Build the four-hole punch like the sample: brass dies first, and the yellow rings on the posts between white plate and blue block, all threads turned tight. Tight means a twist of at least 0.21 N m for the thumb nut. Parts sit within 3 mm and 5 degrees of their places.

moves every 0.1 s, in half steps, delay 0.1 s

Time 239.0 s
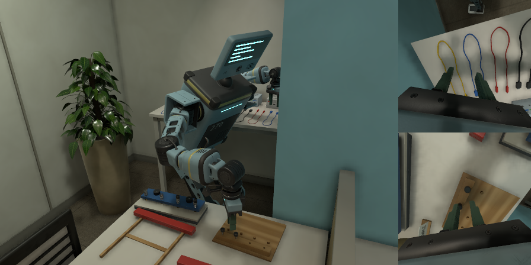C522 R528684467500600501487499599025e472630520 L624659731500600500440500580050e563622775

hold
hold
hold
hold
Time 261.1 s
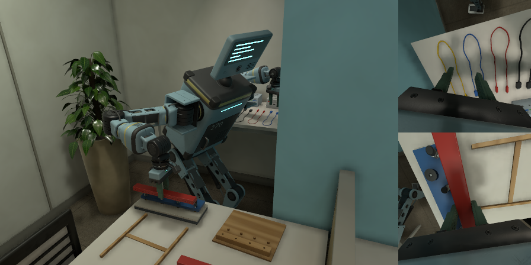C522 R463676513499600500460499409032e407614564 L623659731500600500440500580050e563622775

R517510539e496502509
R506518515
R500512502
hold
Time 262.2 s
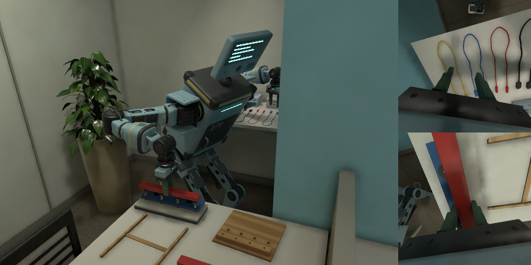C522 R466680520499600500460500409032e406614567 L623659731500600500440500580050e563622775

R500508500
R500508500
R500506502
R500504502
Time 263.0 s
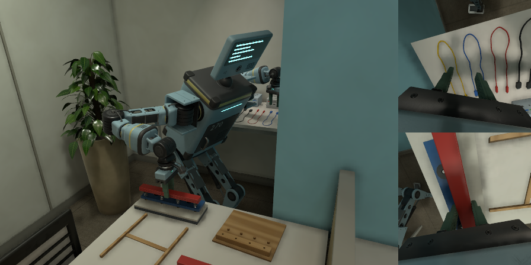C522 R466682520500600500460499409032e406614567 L623659731500600500440500580050e563622775

R498500500500500502508
hold
hold
R500488500
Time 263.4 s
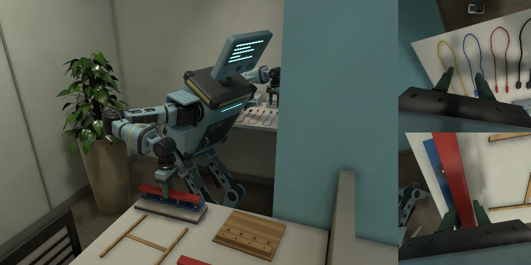C522 R466682520499600500460499409040e406614567 L623659731500600500440500580050e563622775

R500466500
R500448500
R500440500e497504505
R500436500e500506500
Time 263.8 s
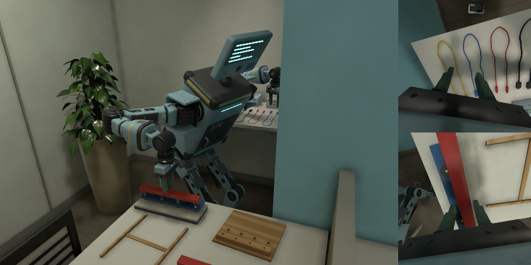C522 R466674520499600500460499409040e405614567 L623659731500600500440500580050e563622775

R500432500e503504495
R500440500
R500460500
R500478500
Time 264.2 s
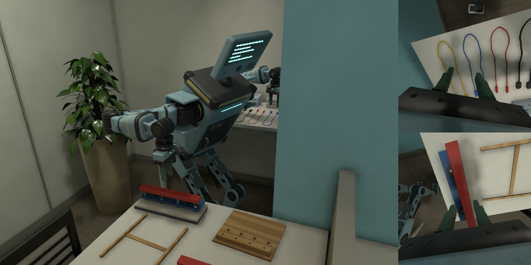C522 R466660520499600500460499409040e405615567 L623659731500600500440500580050e563622775

hold
hold
hold
hold
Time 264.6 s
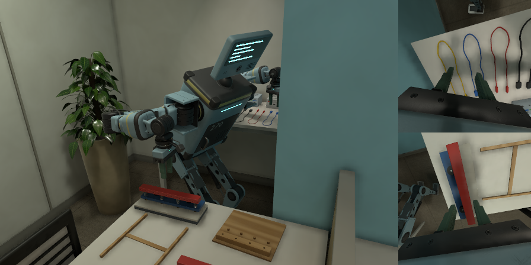C522 R466658520499600500460499409040e406614567 L623659731500600500440500580050e563622775

hold
hold
hold
hold
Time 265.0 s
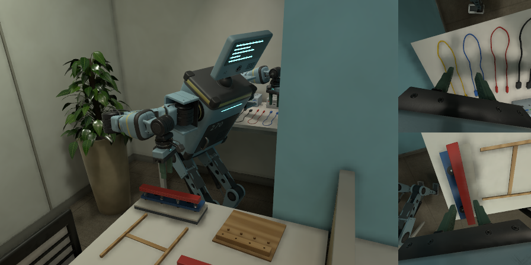C522 R466659520499600500460499409040e406614567 L623659731500600500440500580050e563622775

hold
hold
hold
hold
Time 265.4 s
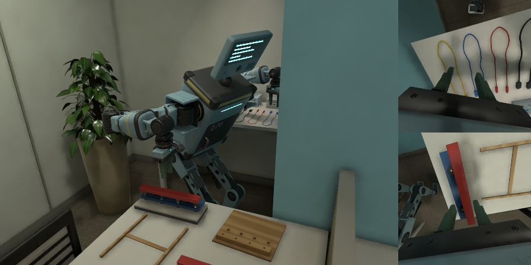C522 R466659520499600500460499409040e406614567 L623659731500600500440500580050e563622775

done
